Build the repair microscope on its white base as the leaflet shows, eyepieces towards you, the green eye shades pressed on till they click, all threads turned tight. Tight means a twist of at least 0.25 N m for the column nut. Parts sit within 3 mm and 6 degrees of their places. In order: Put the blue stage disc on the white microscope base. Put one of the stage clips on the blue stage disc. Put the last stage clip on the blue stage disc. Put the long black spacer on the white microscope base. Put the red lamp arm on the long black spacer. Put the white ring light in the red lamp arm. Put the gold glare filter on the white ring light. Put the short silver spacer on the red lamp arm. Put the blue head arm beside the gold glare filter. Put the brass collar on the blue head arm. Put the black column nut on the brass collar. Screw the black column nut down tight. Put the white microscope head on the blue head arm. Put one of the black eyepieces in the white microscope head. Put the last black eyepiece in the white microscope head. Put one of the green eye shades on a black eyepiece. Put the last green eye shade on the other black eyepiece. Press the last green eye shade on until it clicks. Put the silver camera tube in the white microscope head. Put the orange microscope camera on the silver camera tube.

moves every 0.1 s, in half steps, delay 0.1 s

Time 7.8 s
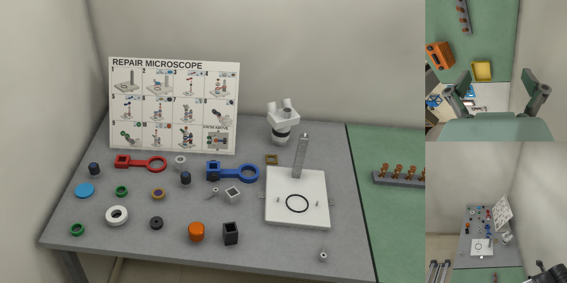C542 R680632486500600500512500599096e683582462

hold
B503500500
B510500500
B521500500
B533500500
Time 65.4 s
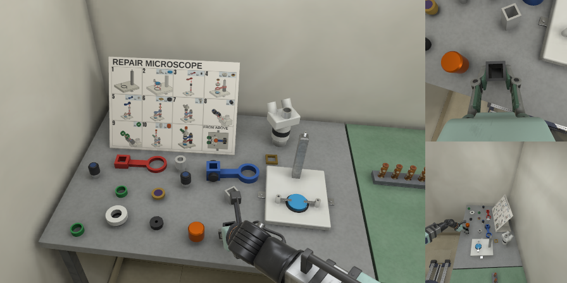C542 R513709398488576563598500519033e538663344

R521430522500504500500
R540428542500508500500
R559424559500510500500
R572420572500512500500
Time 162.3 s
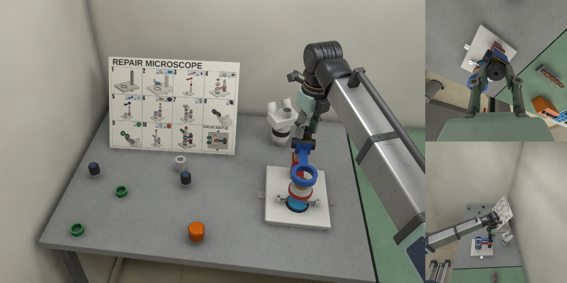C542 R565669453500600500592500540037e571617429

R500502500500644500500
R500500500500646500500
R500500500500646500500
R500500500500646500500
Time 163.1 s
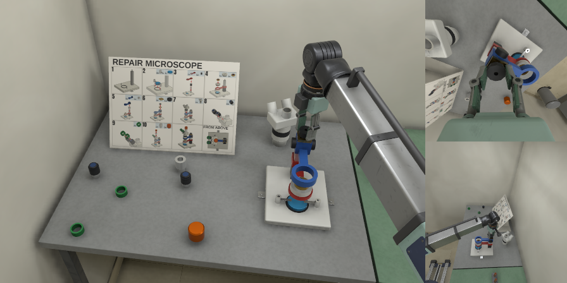C542 R565669453500600500534500406037e571617429

R500500500500622500500
R500500500500592500500
R500500500500566500500
R500500500500552500500
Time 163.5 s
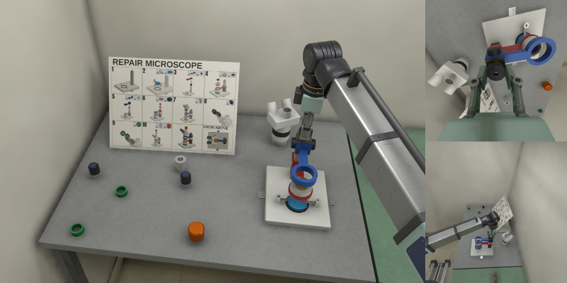C542 R565669453500600500465500406037e571617429

R500500500500548500500
R500500500500550500500
R500500500500570500500
R500500500500592500500
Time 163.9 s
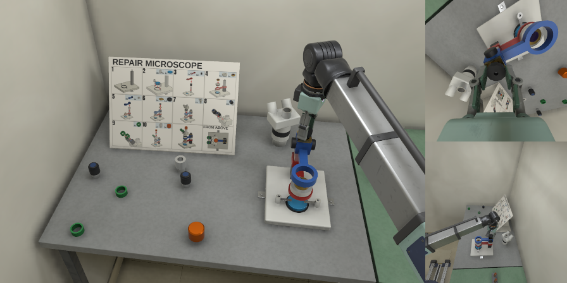C542 R565669453500600500439500421037e571617429

R500500500500584500500
hold
R500500500500522500500
hold
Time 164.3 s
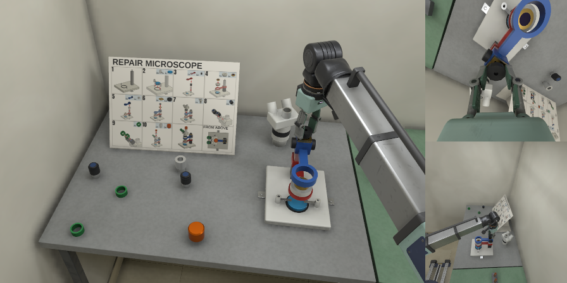C542 R565669453500600500415500447037e571617429

hold
hold
R500500500500500500510
hold
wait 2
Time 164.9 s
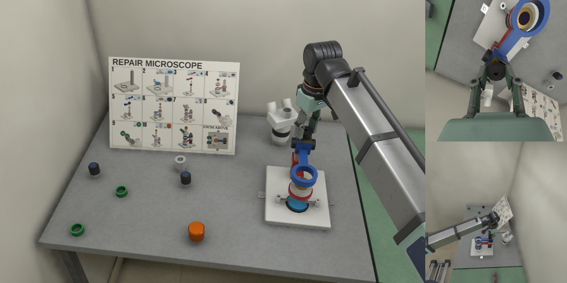C542 R565669453500600500414500449037e571617429

hold
hold
R500500500500482500500
R500500500500442500500
R499500499500398500500
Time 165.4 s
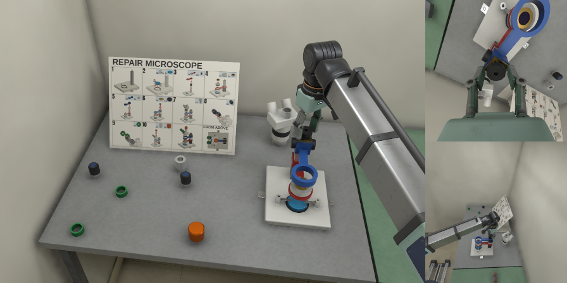C542 R565669453500600500415500447047e571617429

R499500499500370500500
R499500499500360500500
R500500500500358500500
R500500500500356500500
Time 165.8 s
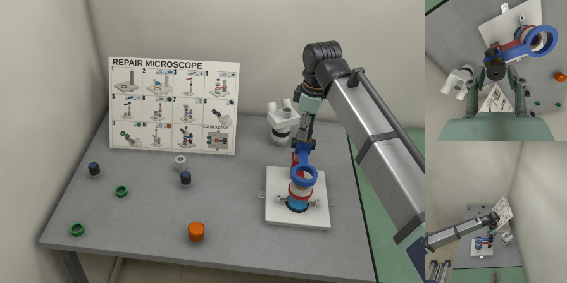C542 R565669453500600500462500407047e571617429

R501500499500356500500
R501500499500356500500
R501500499500356500500
R500500500500356500500
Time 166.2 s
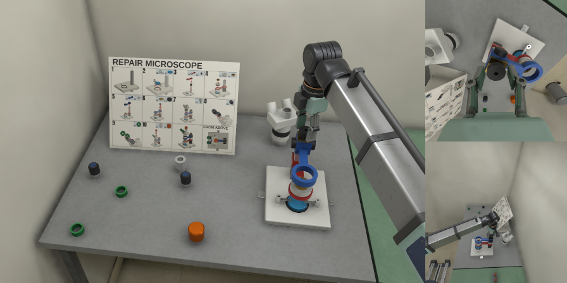C542 R565669453500600500541500409047e571617429

R500500500500356500500
R500500500500356500500
R501500499500356500500
R503500500500356500500
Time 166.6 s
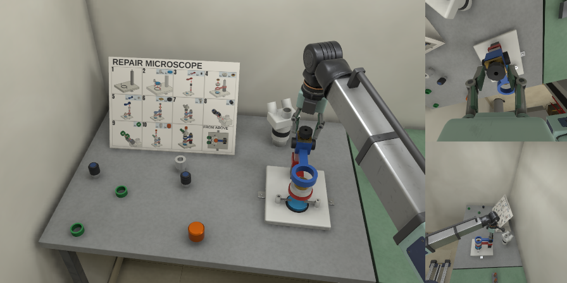C542 R565669453500600500595500468047e571617429

R501500501500356500500
R501500501500356500500
R500500500500356500500
R500500500501356499500
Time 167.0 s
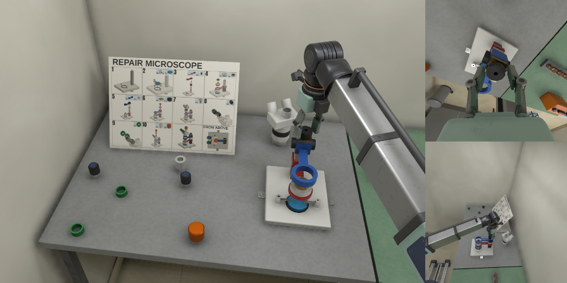C542 R565669453500600500588500547047e572617429

R500500500501356499500
R499500501500356500500
R501500501500356500500
R501500501500356500500
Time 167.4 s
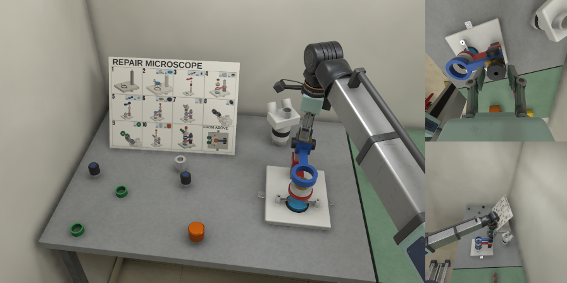C542 R565669453500600500527500596047e571617429

R500500500500356500500
R499500501500356500500
R499500501500356500500
R499502501500356500500
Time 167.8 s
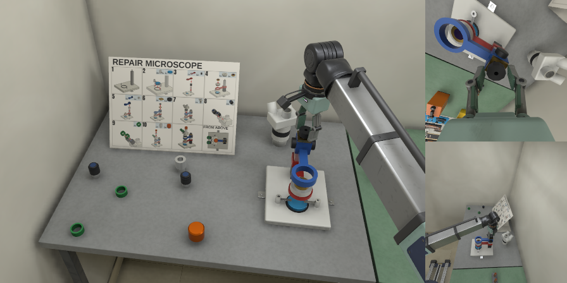C542 R565669453500600500448500585047e572617429

R500500500500356500500
R499500499500372500500
R500500500500414500500
hold
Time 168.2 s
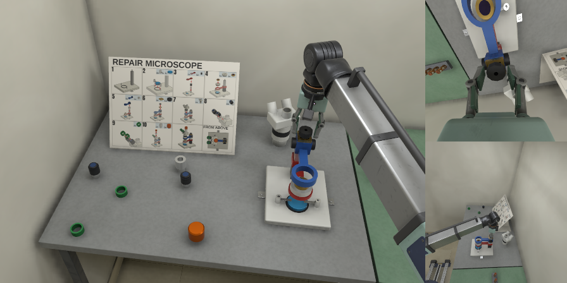C542 R565669453500600500401500515047e571617429

hold
R500500500
hold
R500500500500500500486
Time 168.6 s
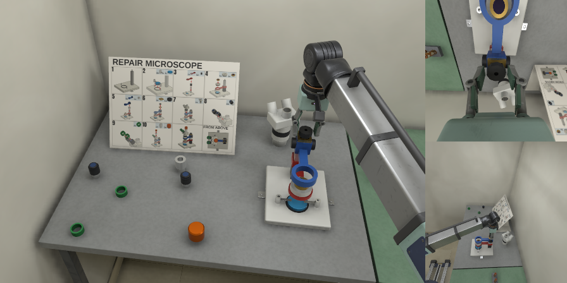C542 R565669453500600500400500504047e571617429

hold
hold
R500500500
R500500500500504500500
R500500500500536500496
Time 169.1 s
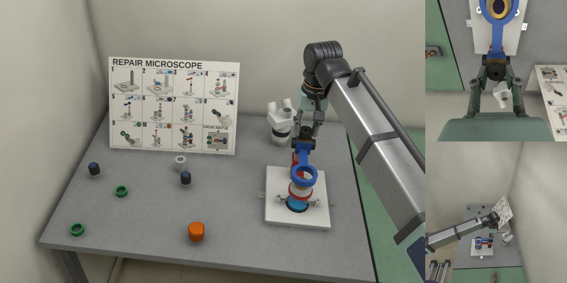C542 R565669453500600500400500503036e571617429

R500500500500582500500
R500500500500620500500
R500500500500638500500
R500500500500642500500
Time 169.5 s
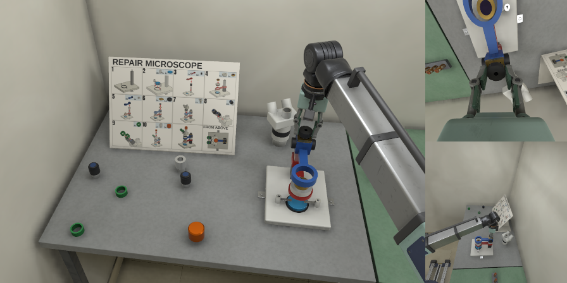C542 R565669453500600500407500537036e571617429

R501500499500644500500
R501500499500646500500
R500500500500646500500
R500500500500646500500
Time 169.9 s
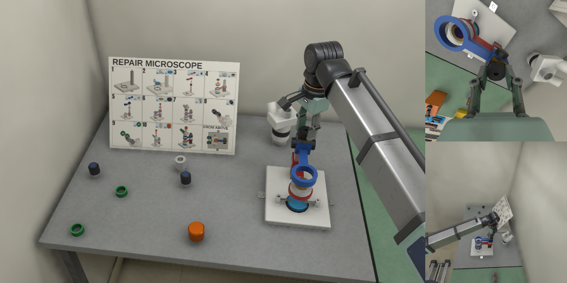C542 R565669453499600500463500593036e572617429

R500500500500644500500
R500500500500644500500
R500500500500644500500
R500500500500646500500
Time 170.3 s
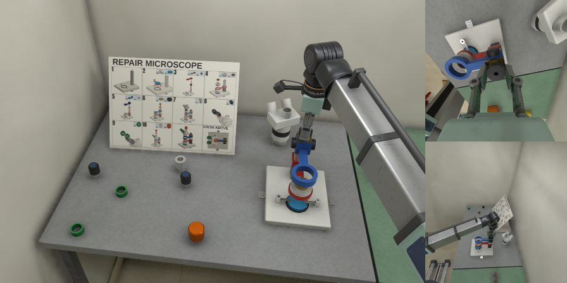C542 R565669453500600500543500590036e572617429

R500500500500646500500
R500500500500646500500
R500500500500644500500
R500500500500620500500
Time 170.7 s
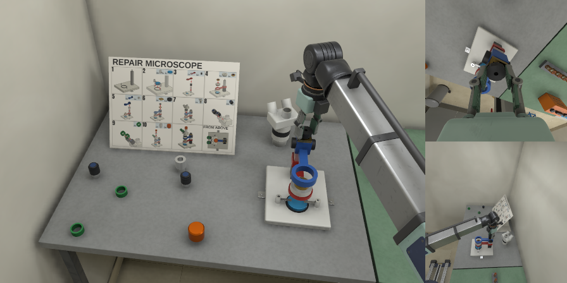C542 R565669453500600500595500530036e571617429

R500500500500590500500
R500500500500564500500
R500500500500554500500
R500500500500550500500
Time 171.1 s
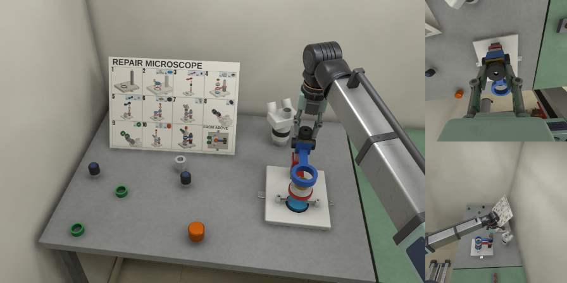C542 R565669453500600500596500472036e571617429

R500500500500550500500
R500500500500572500500
R500500500500602500500
R500500500500628500500
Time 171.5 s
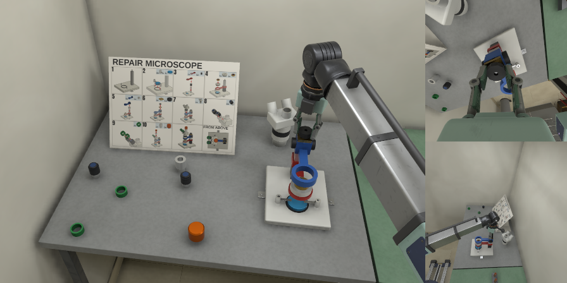C542 R565669453501600500583500445036e571617429

R500500500500640500500
R500500500500644500500
R500500500500644500500
R500500500500644500500
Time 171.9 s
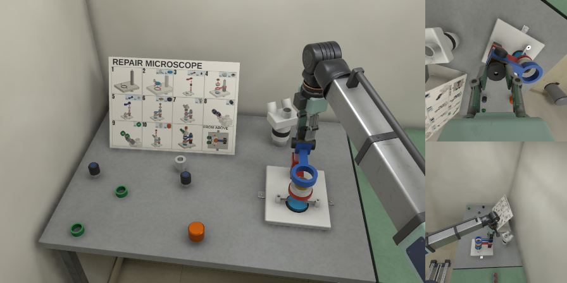C542 R565669453501600500524500403036e571617429

R500500500500644500500
R500500500500642500500
R500500500500636500500
R500500500500602500500
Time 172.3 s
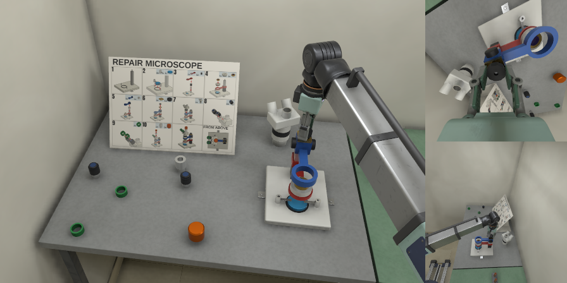C542 R565669453500600499446500416036e571617429

hold
hold
R500500500500506500500
hold
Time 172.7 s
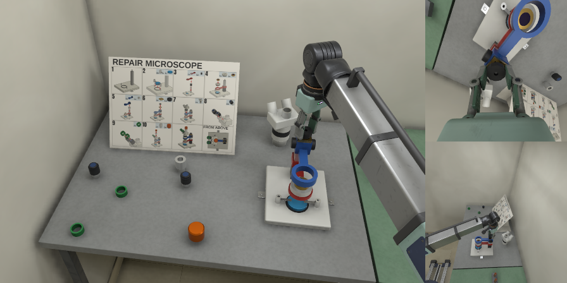C542 R565669453500600499415500447036e571617430

hold
hold
R500500500500500500510
hold
hold
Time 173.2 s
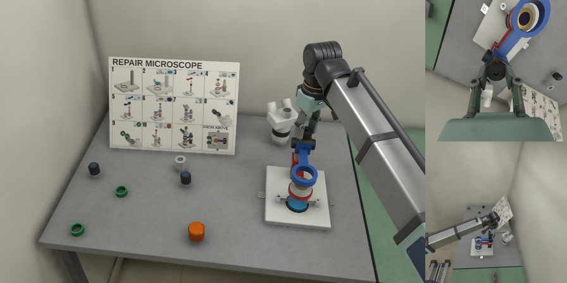C542 R565669453500600499415500448036e571617430

hold
hold
hold
R500500500500484500500
R500500500500442500500
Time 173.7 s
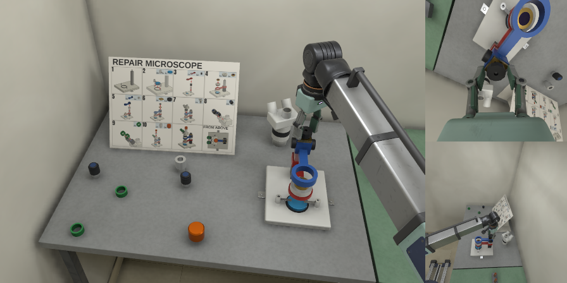C542 R565669453500600499415500448046e571617430

R499500499500398500500
R499500499500370500500
R499500499500360500500
R500500500500358500500
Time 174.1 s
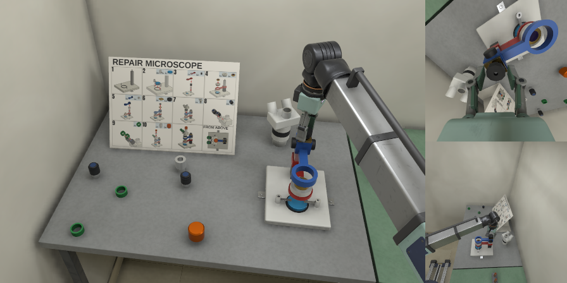C542 R565669453500600499453500411046e571617429

R500500500500356500500
R501500499500356500500
R501500499500356500500
R501500499500356500500
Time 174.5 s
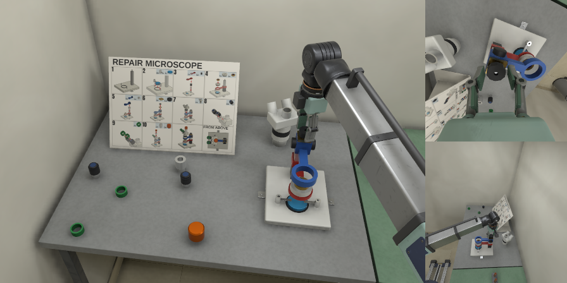C542 R565669453501600500532500405046e571617429

R500500500500356500500
R500500500500356500500
R500500500500356500500
R501500499500356500500
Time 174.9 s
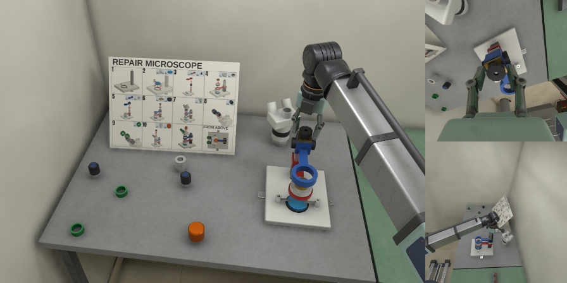C542 R565669453500600500591500459046e571617429

R503500500500356500500
R503500500500356500500
R501500501500356500500
R500500500500356500500
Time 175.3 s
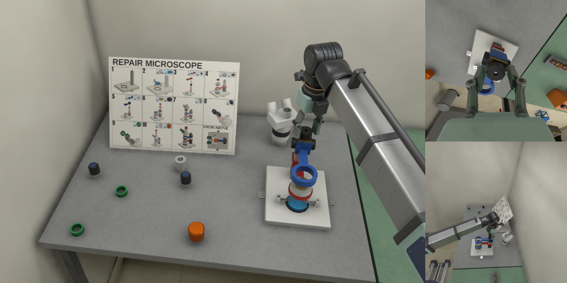C542 R565669453500600501593500538046e571617429

R499500501500356500500
R500500500500356500500
R500500500500356500500
R501500501500356500500
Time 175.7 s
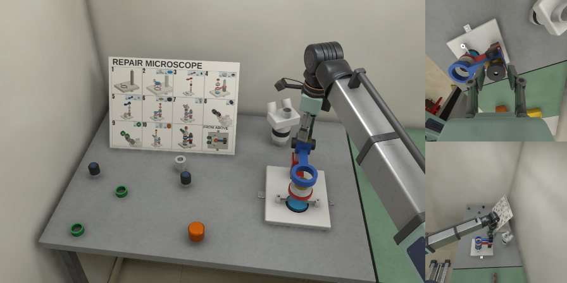C542 R565669453499600500526500596046e572617429

R499500501500356500500
R499500501500356500500
R499500501500356500500
R500500500500356500500
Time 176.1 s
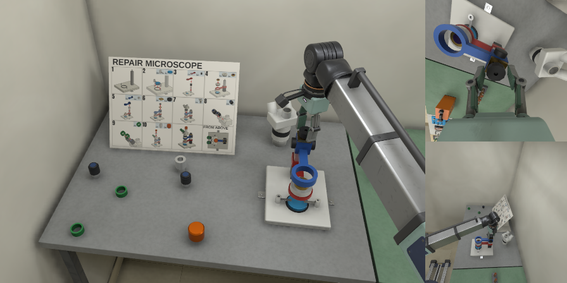C542 R565669453499600500457500590046e572617429

R500500500500356500500
R500500500501356501500
R499500501501374501500
R499500501501416501500
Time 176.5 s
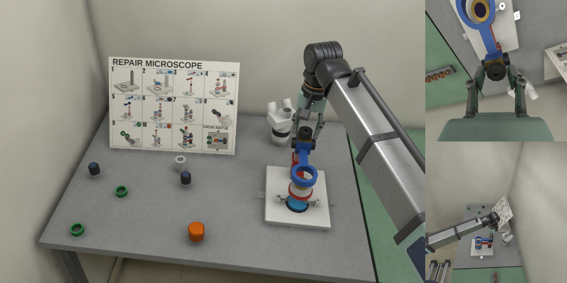C542 R565669453499600499405500530046e571617430

R500500500501458499500
hold
hold
hold
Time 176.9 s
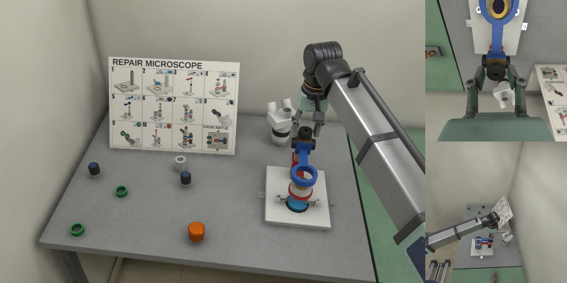C542 R565669453500600500400500504046e571617429

R500500500500500500486
hold
hold
hold
hold
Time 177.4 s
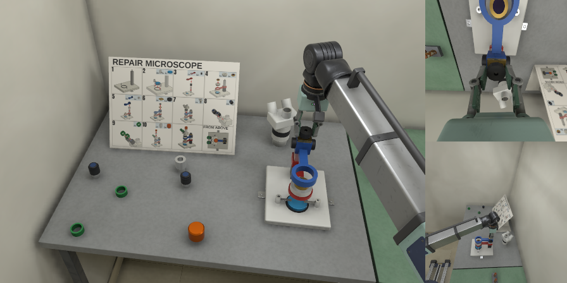C542 R565669453500600500400500504036e571617429

hold
R500500500500502500500
R500500500499536501500
R500500500499582501500
R500500500500620500500
R500500500500638500500
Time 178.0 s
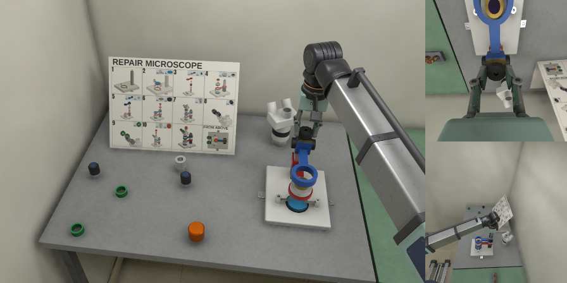C542 R565669453500600500402500520036e571617429

R500500500500644500500
R500500500500644500500
R501500499500646500500
R500500500500644500500
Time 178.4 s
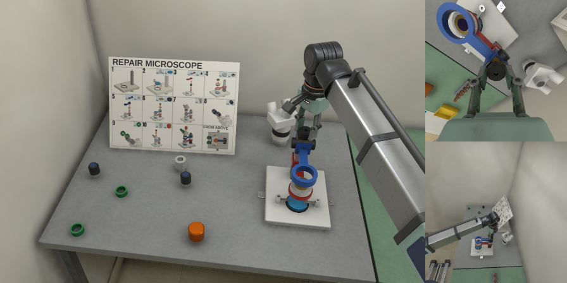C542 R565669453500600500445500584036e572617429

R500500500500646500500
R500500500500644500500
R500500500500620500500
R500500500500590500500
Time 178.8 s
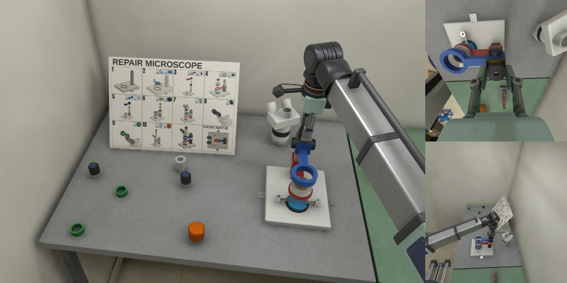C542 R565669453500600500523500597036e572617429

R500500500500564500500
R500500500500554500500
R500500500500550500500
R500500500500550500500
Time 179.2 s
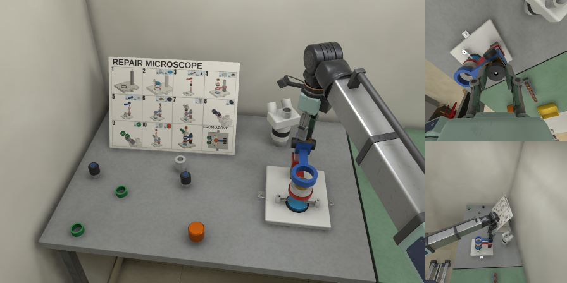C542 R565670453500600500564500577036e571617429

R500500500500572500500
R500500500500602500500
R500500500500628500500
R500500500500640500500
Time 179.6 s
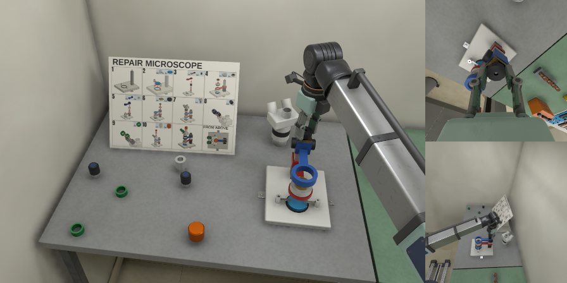C542 R565670453500600500588500547036e571617429

R500500500500644500500
R500500500500644500500
R500500500500644500500
R500500500500646500500
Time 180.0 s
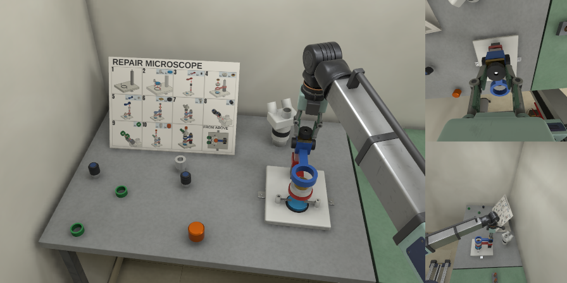C542 R565670453500600500595500470036e571617429

R500500500500646500500
R500500500500646500500
R500500500500644500500
R500500500500644500500
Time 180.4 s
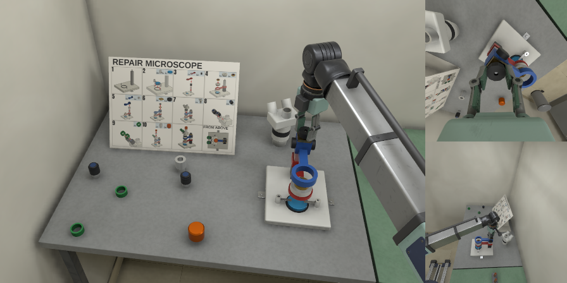C542 R565670453500600500543500410036e571617429

R500500500500644500500
R500500500500646500500
R500500500500642500500
R500500500500636500500
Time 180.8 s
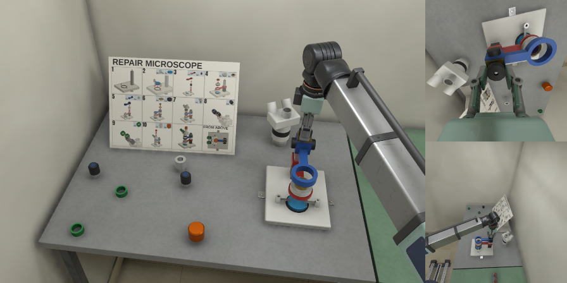C542 R565670453500600499454500411036e571617429

R500500500500600500500
R500500500500558500500
hold
hold
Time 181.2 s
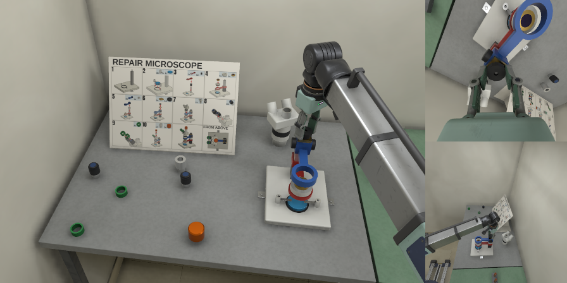C542 R565670453500600500416499446036e571617429

hold
hold
R500500500500500500510
hold
hold
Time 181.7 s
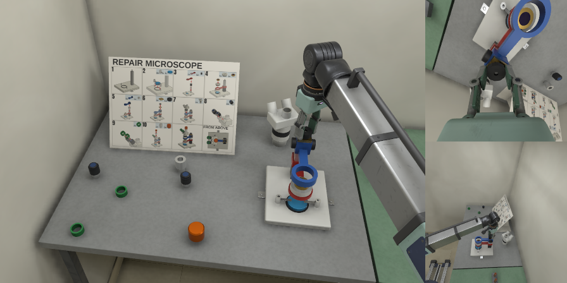C542 R565670453500600500415499448036e571617429

hold
R500500500500484500500
R500500500500444500500
R500500500500402500500
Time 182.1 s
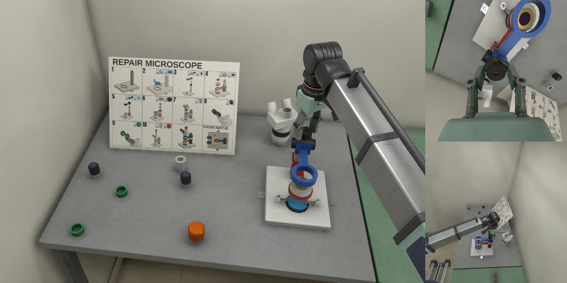C542 R565670453500600500415499447047e571617429

R499500499500372500500
R499500499500362500500
R499500499500360500500
R500500500500360500500
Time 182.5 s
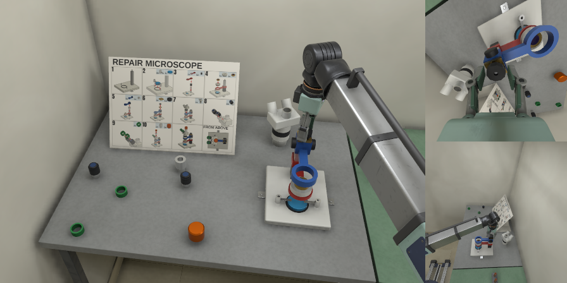C542 R565670453500600499471499404047e571617429

R501500499500358500500
R501500499500358500500
R501500499500358500500
R500500500500360500500
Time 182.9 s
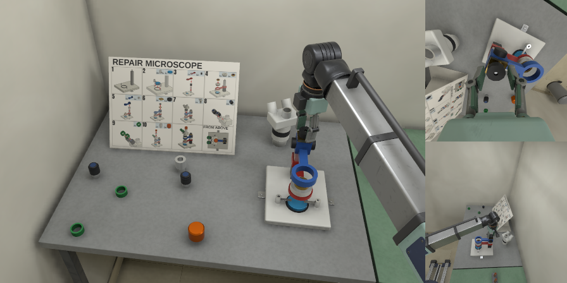C542 R565670453500600500540500408047e571617429

R500500500500360500500
R500500500500358500500
R501500499500358500500
R503500500500358500500
